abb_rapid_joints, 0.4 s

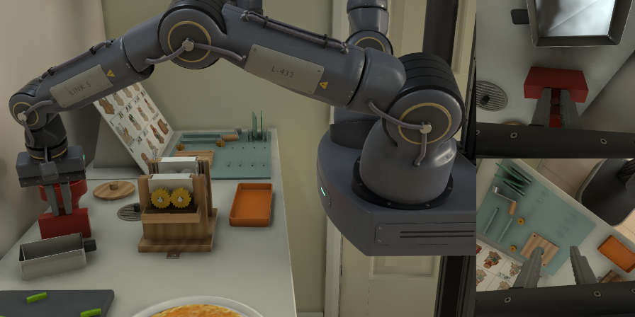R joints 2 -4 -8 106 -22 76 -44, 337 -345 1144, 0 -1 -100, -63 78 0, 39. L joints -6 71 -2 44 -6 61 -65, 677 82 910, 7 -24 -97, 96 30 0, 12. Torso joints 578. Base. Camera 288 909 1304, 5 -94 -34, -100 -4 -4
T_ROB_R: MoveAbsJ [2.1,-4.5,-7.8,106.3,-21.5,75.6,-44.0], vmax, fine, tool0;
T_ROB_R: g_MoveTo 38.8;
T_ROB_L: MoveAbsJ [-6.3,71.1,-1.6,44.3,-5.6,61.1,-65.2], vmax, fine, tool0;
T_ROB_L: g_MoveTo 12.1;
Set_torso [578.2];
Set_base [0.0,0.0,0.0];

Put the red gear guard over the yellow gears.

T_ROB_L: MoveAbsJ [-7.0,68.5,-1.4,45.1,-5.7,63.3,-65.2], vmax, fine, tool0;
T_ROB_L: g_MoveTo 8.9;
Set_base [0.0,-0.1,0.0];
